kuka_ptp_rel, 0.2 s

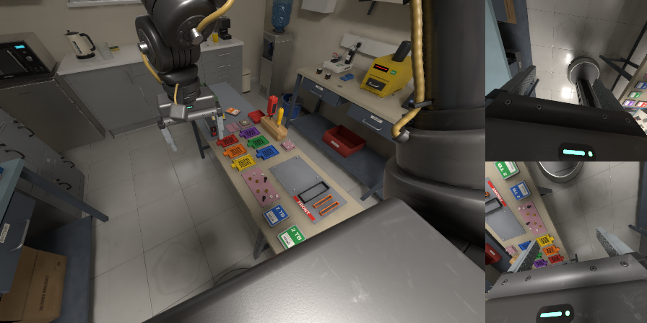R joints 147 -1 -133 107 -32 44 -160, 455 -43 417, 0 0 -100, 2 100 0, 110. L joints -30 139 34 103 -72 39 136, 477 417 437, 0 0 -100, 0 -100 0, 110. Torso joints 870. Base. Camera 121 -29 701, 59 -25 -77, -39 -92 0

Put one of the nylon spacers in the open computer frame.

R: PTP_REL {A1 -1.55, A2 1.81, A3 -0.40, A4 3.33, A5 -0.76, A6 -3.84, A7 4.86}
R: GRIP(70.0)
L: PTP_REL {A1 -0.07, A2 0.08, A3 0.02, A4 -0.08, A5 0.02, A6 0.02, A7 0.01}
